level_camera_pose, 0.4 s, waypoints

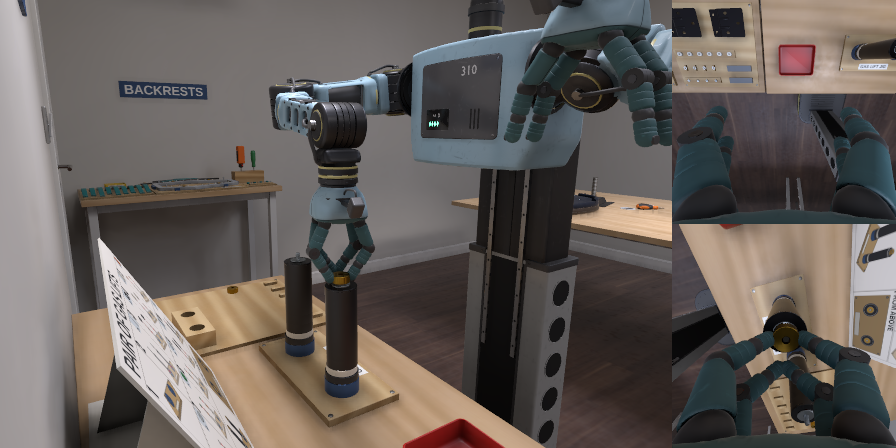R 2 217 666, 0 100 0, -95 0 -31, 19, tips 18 -15 129, 19 20 130, -19 3 130, -19 -6 130. L 242 4 447, 0 100 0, -51 0 86, 112, tips 19 66 131, 19 -66 131, -19 -66 131, -19 66 131. Base. Camera 416, 0 21 98, 100 0 0
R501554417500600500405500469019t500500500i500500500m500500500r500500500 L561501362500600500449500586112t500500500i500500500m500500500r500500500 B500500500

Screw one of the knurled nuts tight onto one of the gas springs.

R505554416500600500425500566004t500531482i500454466m500458459r500542461
